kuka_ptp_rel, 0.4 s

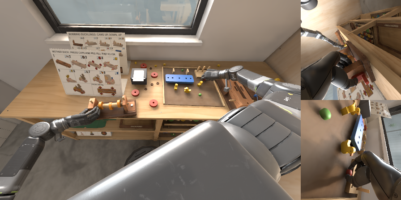R joints -8 76 -12 56 145 -41 -130, 382 -700 23, 42 -38 -82, 67 74 0, 6, tips 15 31 124, 16 62 125, 6 44 72, -10 40 63, -21 39 57. L joints 23 46 -38 91 122 -52 -167, 467 137 63, 74 -60 -31, 65 75 9, 39, tips 15 -19 125, 21 -73 125, 4 -73 125, -13 -74 122, -28 -76 109. Torso joints 323. Base. Head -27 55. Camera 64 -34 602, 49 -26 -83, -46 -89 1

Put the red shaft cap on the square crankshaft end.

R: PTP_REL {A1 -0.16, A2 3.23, A3 3.07, A4 5.10, A5 -5.24, A6 -0.54, A7 17.05}
R: GRIP(0.0)
R: SET_thumb({thumb_x 0.1, thumb_y 1.4, thumb_z -0.1})
R: SET_middle({middle_x 0.1, middle_y 0.2, middle_z -2.4})
R: SET_ring({ring_x 0.1, ring_y -0.1, ring_z -2.3})
R: SET_little({little_x 0.5, little_y 0.0, little_z -1.5})
L: PTP_REL {A1 -0.08, A2 -0.16, A3 -0.02, A4 -0.30, A5 0.02, A6 -0.08, A7 -0.26}
L: GRIP(23.7)
SET_torso({t1 1.5})
